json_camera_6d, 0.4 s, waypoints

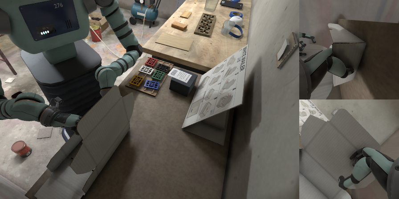R -197 114 559, 55 68 49, 78 -20 -60, 41, tips 13 3 98, 13 75 99, 5 37 62. L -156 94 762, 49 75 45, 43 -66 62, 5, tips 9 -32 102, 17 -49 104, 3 -50 104. Base. Camera 665, 6 -66 -75
{"right": {"position": [-0.197, 0.114, 0.559], "rotation": [0.306, -0.706, 0.638, 0.777, -0.202, -0.596], "gripper": 0.041, "thumb": [0.013, 0.003, 0.098], "index": [0.013, 0.075, 0.099], "middle": [0.005, 0.037, 0.062]}, "left": {"position": [-0.156, 0.094, 0.762], "rotation": [-0.757, 0.110, 0.644, 0.431, -0.657, 0.618], "gripper": 0.005, "thumb": [0.009, -0.032, 0.102], "index": [0.017, -0.049, 0.104], "middle": [0.003, -0.050, 0.104]}, "base": [0.000, 0.000, 0.000]}

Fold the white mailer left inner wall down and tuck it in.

{"right": {"position": [-0.139, 0.136, 0.540], "rotation": [0.306, -0.707, 0.638, 0.883, -0.039, -0.467], "gripper": 0.041, "thumb": [0.013, 0.003, 0.098], "index": [0.013, 0.076, 0.099], "middle": [0.005, 0.037, 0.063]}, "left": {"position": [-0.153, 0.103, 0.771], "rotation": [-0.740, 0.125, 0.660, 0.435, -0.660, 0.612], "gripper": 0.000, "thumb": [0.014, -0.046, 0.097], "index": [0.017, -0.043, 0.102], "middle": [0.004, -0.046, 0.102]}, "base": [0.000, 0.000, 0.000]}
